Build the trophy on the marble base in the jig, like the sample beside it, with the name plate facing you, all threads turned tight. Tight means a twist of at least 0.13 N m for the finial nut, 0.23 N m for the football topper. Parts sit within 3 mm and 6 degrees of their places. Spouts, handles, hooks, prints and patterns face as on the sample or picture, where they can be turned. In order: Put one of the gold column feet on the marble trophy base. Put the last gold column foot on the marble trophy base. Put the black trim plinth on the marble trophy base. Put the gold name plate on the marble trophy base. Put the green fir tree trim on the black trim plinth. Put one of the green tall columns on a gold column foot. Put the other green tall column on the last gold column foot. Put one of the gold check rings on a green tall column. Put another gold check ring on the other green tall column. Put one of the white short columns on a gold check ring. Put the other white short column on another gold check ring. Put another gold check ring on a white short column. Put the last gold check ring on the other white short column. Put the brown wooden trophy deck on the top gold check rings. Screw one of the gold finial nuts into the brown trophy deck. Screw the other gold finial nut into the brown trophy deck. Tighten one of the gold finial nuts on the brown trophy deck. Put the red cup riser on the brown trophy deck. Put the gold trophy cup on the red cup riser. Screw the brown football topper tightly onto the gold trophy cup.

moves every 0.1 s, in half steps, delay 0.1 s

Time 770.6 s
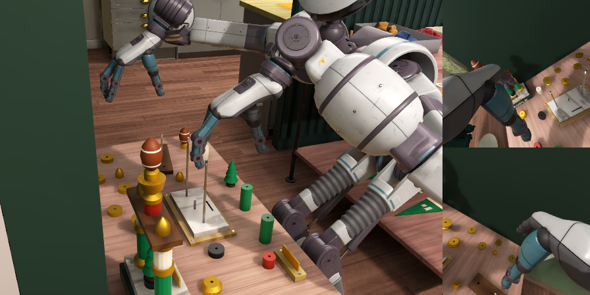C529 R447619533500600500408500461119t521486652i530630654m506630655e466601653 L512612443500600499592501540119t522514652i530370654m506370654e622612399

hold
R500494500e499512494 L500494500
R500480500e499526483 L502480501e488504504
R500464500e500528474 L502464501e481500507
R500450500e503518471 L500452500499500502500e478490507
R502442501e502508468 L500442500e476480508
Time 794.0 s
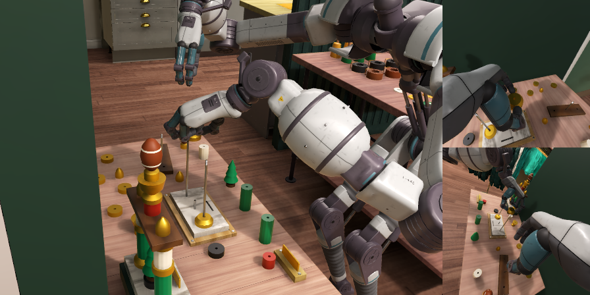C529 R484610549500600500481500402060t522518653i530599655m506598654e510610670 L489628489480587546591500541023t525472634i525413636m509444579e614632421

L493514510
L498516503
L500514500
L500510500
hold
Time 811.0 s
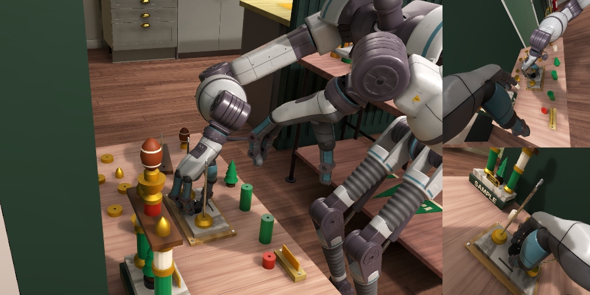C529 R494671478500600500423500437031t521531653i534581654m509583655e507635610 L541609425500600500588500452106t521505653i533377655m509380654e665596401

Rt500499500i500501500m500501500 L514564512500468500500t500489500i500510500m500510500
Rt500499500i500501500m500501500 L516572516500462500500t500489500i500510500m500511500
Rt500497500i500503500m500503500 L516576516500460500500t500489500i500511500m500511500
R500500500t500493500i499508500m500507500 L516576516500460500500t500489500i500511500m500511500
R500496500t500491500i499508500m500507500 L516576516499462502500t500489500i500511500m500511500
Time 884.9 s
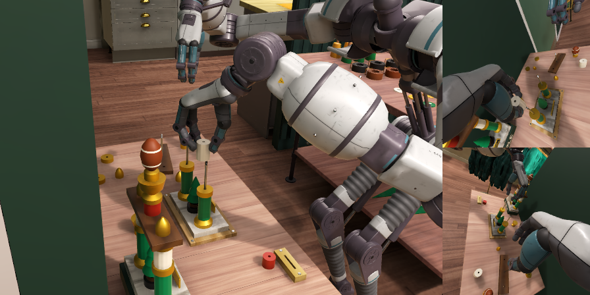C529 R484608549500600500481500402048t521524653i533592655m509592655e510605673 L498618463500600502593501464022t521466653i535424655m509423654e616611411

L508518506
L500518503
hold
L500504500
hold
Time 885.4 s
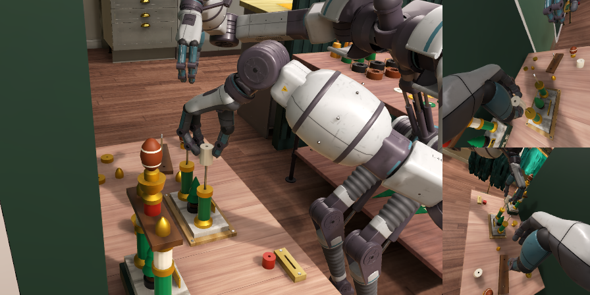C529 R484608549500600500481500402048t521524653i533592655m509592655e510605673 L499621464500600504593502464022t521466653i535424655m509423654e619613411

hold
L500520500
L500542500
L500560500
L500560500t503487497i498509497m500504498e519520501
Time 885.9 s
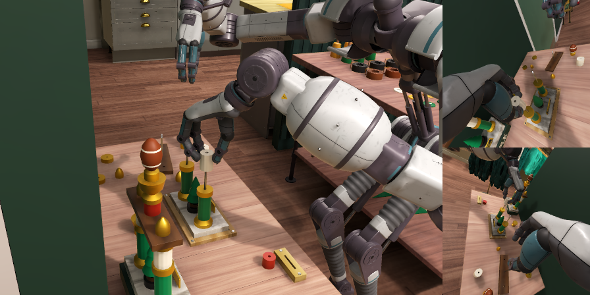C529 R484608549500600500481500402048t521524653i533592655m509592655e510605673 L500627464500600504593501464022t521466653i535424655m509423654e620615411

L502556501t503489498i498508498m500503499e520516499
L503546500
L502536501
L500524500t502488497i498509497
L500512500t503487497i498510497m500505498
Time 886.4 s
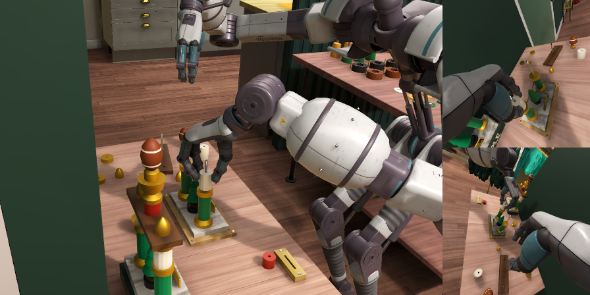C529 R484608549500600500481500402048t521524653i533592655m509592655e510605673 L500639464500600504593502464023t522466653i534423656m509422654e624619411

hold
Lt503486496i498510497
Lt503484496i498511497
R500504500m500499500 Lt502488498i499508498m500504499
R505520503500502500500t500501500i500499500 Lt501496499i500503499m500501499
R509544509500504500500 L500500500t500501500i500499500m500499500
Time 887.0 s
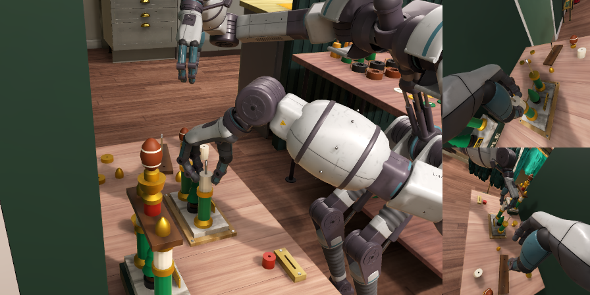C529 R485609549500600500481500402048t521524653i533592655m509591655e510605673 L500639464500600504593502464023t522466653i535424656m509422654e624620411

R515572513500508500500
R520592517500508500500 Lt500501500i499499500m500499500
R523606519500510500500e542522551 Lt500501500m500499500
R523610519500510500500 Lt500503500i500497500m500497500
R526612518500510500500 L500498500t500507500i500492499m500492500
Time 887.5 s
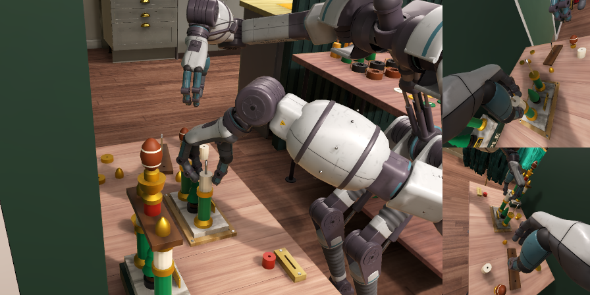C529 R489630553500600500474500403046t522524653i533591655m509591655e518610682 L500639464500600504593502464027t522468653i534421656m509420654e624620411

R526610518500510500500 L500494500i500489499m500492500
R525606517500510500500 L500478500t500503500i499493499
R522596518500508500500 L500460500500502500500t500499500m500498500
R517576514499508502500 L500436500500504500500t500498500
R512554511 L501420498498504499500i500501500
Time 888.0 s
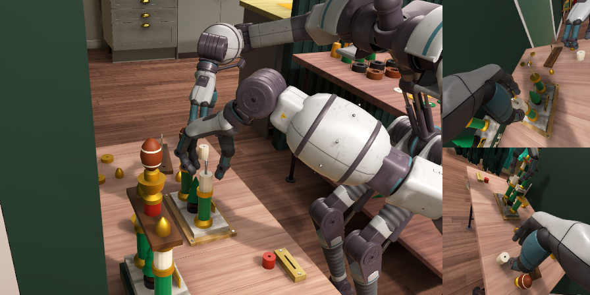C529 R495656558500600500466500406046t522524653i533591655m509591655e528616692 L500634464500600504593502464041t522473653i533412654m509412654e623618411

R507528505500502500500 L510416490498506499500
L522424476497506500500
L540444460498506499500
L555462446500506500500e556470476
L568474435500506500500
